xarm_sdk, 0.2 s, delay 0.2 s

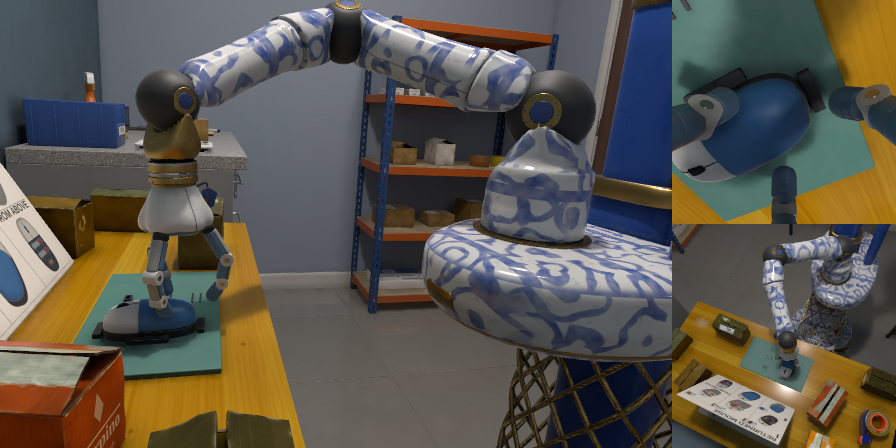R 536 -105 57, -5 2 -100, -46 89 4, 63, tips 0 -39 146, 34 19 146, -35 20 147. Base. Camera 565 529 312, -35 -91 -23, -94 35 6
arm.set_servo_cartesian([535.7, -104.7, 57.4, 178.0, -2.0, -152.4])
arm.set_gripper_position(375)
arm.move_thumb(0.0, -38.7, 146.4)
arm.move_index(33.9, 19.2, 146.4)
arm.move_middle(-34.9, 20.3, 146.6)
base.move(0.0, 0.0, 0.0)

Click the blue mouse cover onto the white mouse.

arm.set_servo_cartesian([540.1, -105.2, 67.5, 177.8, -2.0, -152.4])
arm.set_gripper_position(222)
arm.move_thumb(0.0, -28.3, 145.4)
arm.move_index(24.2, 13.8, 145.4)
arm.move_middle(-25.2, 14.9, 145.5)
base.move(0.2, -0.1, 0.0)
